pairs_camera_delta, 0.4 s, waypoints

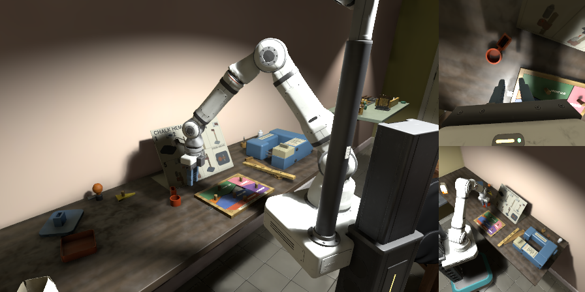R -108 139 1083, -5 93 37, 43 -32 85, 30. Base. Camera 618, 1 -93 -36

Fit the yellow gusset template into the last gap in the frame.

position x=-153 y=+0 z=+13 rotation rx=+2.4 ry=-6.0 rz=+2.9 | base forward=+0 left=+0 turn_left=+0.0
